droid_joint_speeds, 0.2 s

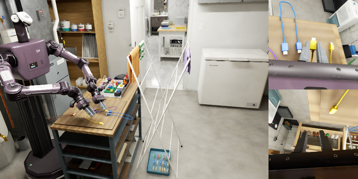R joints 62 26 -79 81 -38 -52 93, 668 -70 125, 70 0 -72, -22 95 -22, 29. L joints 43 36 -68 82 -14 -29 97, 660 91 75, 72 -30 -63, -5 -92 39, 15. Torso joints 810. Base. Camera 1440 -967 848, -40 81 -43, 91 42 -4

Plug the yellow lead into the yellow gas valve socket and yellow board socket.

[-0.32, -0.40, 0.04, -0.17, 0.53, -0.52, 0.52, 0.74, -0.31, 0.42, 0.25, 0.21, 0.05, 0.72, 0.28, 1.00, 0.000, 0.000, 0.000, 0.00]
